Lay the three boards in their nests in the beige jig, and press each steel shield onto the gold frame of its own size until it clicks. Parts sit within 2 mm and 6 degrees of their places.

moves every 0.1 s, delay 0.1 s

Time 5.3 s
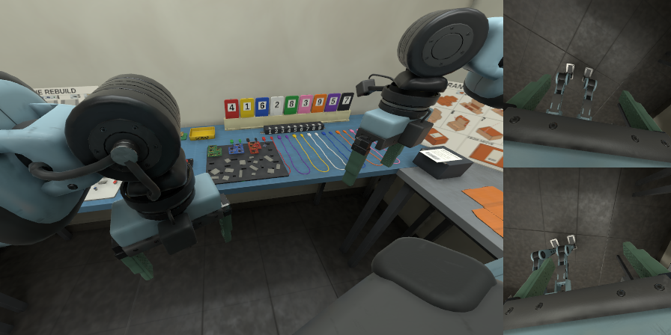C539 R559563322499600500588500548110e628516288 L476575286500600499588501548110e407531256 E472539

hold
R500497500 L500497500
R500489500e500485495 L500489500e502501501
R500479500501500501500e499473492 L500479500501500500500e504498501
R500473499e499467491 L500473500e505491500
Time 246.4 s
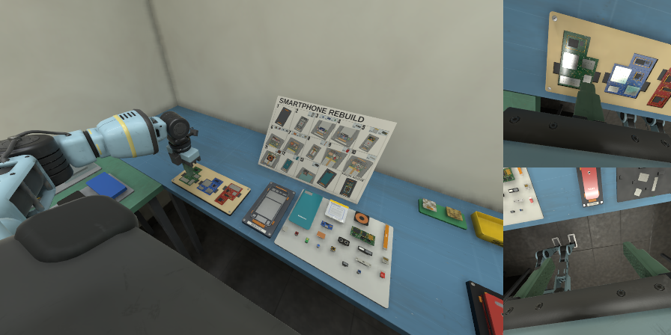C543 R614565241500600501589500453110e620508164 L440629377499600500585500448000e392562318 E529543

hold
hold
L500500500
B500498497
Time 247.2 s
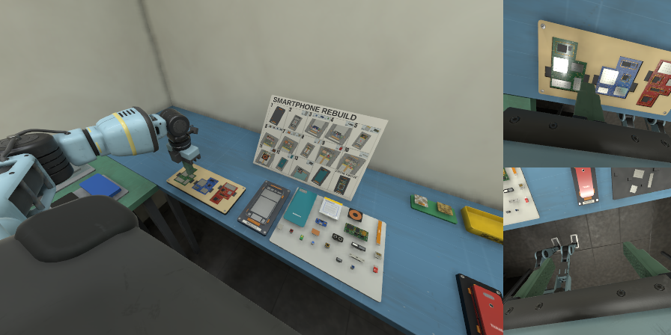C543 R614565240500600500588500453110e620508165 L440628376499600499585500448000e391562317 E529543

B496481471
B496478465
B496475461
B495473457
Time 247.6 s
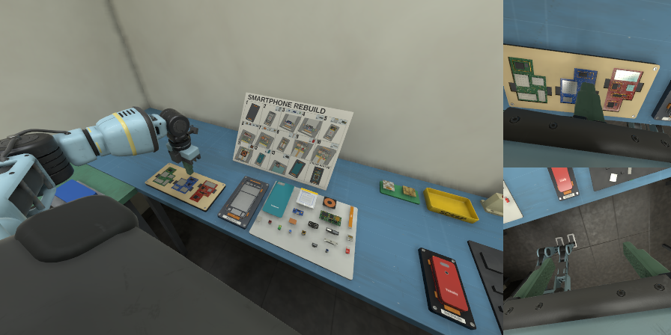C543 R615565240500600500588500453110e620508166 L440628376499600499585500448000e390562317 E529543

B494471453
B493468449
B493466447
B492464444
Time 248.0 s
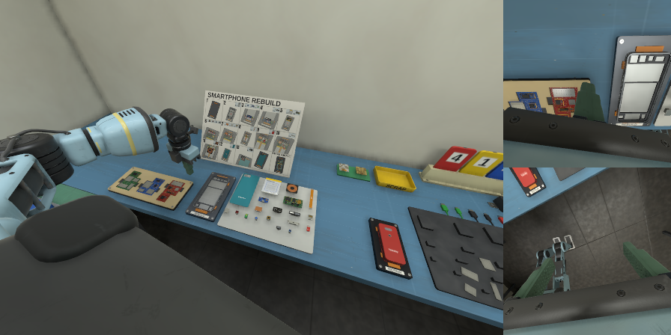C543 R614565240500600500589500453110e620508167 L440628376499600499585500448000e389562317 E529543

B492463442
B492462440
B492462440
B491462439
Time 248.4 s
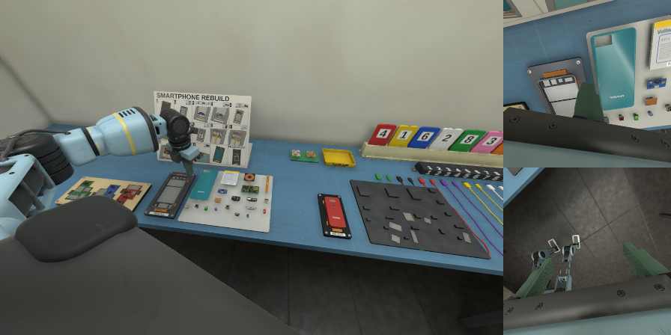C543 R614565241500600501589500453110e619508168 L440628376499600499585500448000e388562317 E529543

B491461439
B492462439
B492462440
B492463442
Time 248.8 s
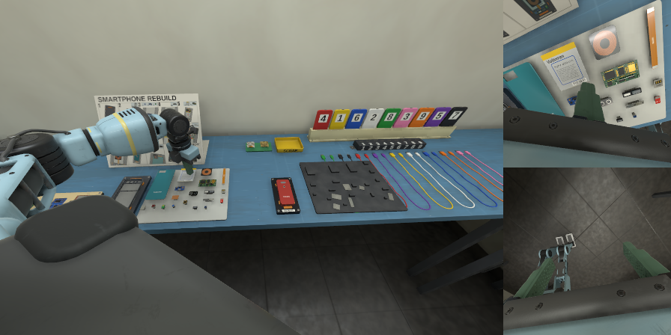C543 R614565241500600501589500453110e619508168 L440628377499600499585500448000e388562317 E529543

B493465444
B493467447
B493468450
B494470454
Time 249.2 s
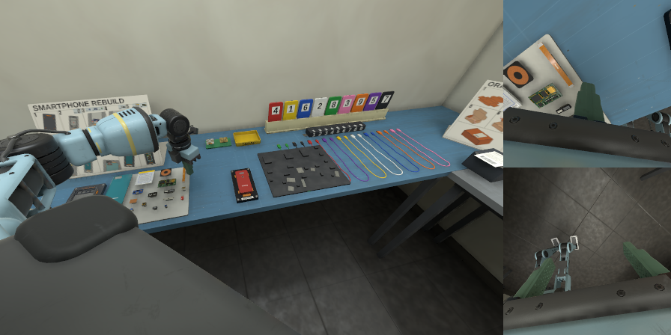C543 R614565241500600501589500453110e619508167 L440628376499600499585500448000e388562317 E529543

B495473457
B495476462
B496479466
B497482471
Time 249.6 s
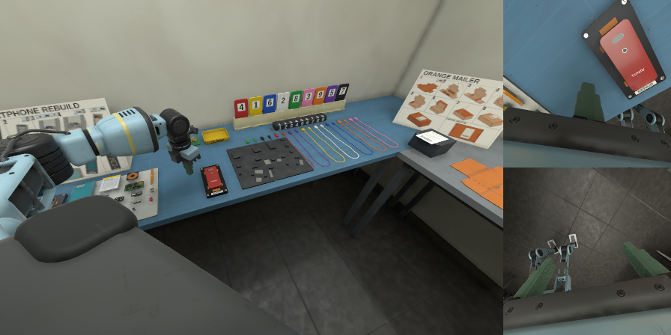C543 R614565241500600501589500454110e619508166 L440628376499600499585500448000e389562317 E529543

B497485476
B498488482
B499491487
B499495492
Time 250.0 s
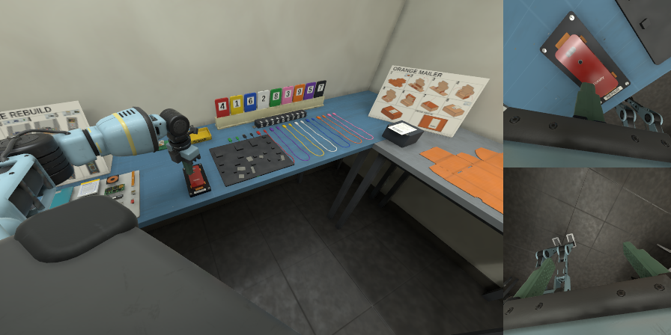C543 R614565241500600501589500453110e620508165 L440628377499600499585500448000e391562318 E529543

hold
hold
hold
hold
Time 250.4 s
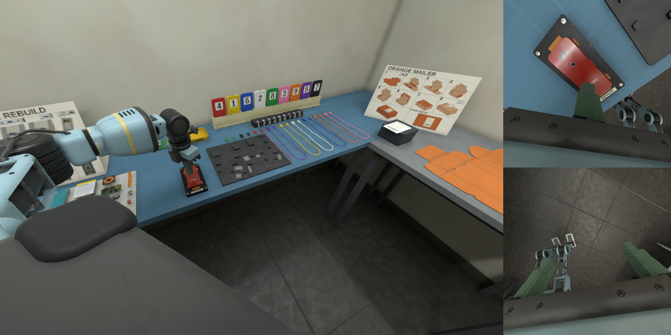C543 R614565241500600500589500453110e620508163 L440628376499600499585500448000e392562318 E529543

hold
hold
hold
L510501502500494500530
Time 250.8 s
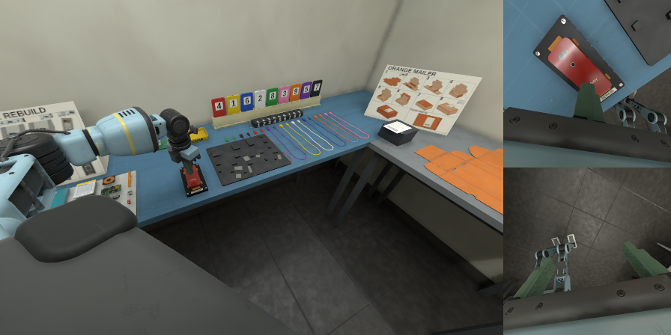C543 R614565241500600500589500453110e620508164 L440628376499600499585500448000e392562318 E529543

L522502504500488500500
L536504507500485500500
L544505508500485500500
L549505509500486500500
